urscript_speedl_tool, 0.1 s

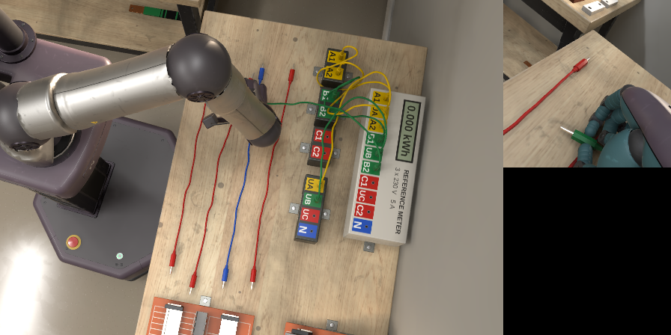R -58 1435 440, -19 98 -1, -6 0 100, 2, tips 18 34 107, 18 58 108, 7 43 74, -10 40 66, -21 39 60. Base. Camera 1435, -1 98 20, 100 2 0

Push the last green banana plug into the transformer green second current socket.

speedl(in_tool([0.000, 0.000, 0.000, 0.00, 0.00, 0.00]), a=5)
rq_move(254)
set_thumb([0.010, 0.108, -0.069])
set_index([0.020, -0.085, -0.069])
set_middle([0.000, 0.000, -0.010])
set_ring([0.000, 0.000, -0.020])
set_little([0.010, 0.000, -0.020])
set_base([0.000, 0.000, 0.00])
